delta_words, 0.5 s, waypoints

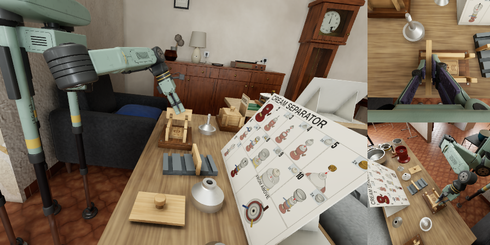R 5 243 780, 51 86 -2, -3 0 -100, 11. Base. Camera 368, 4 37 93, 99 -10 0

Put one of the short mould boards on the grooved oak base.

R down 28 cw 1 close 11
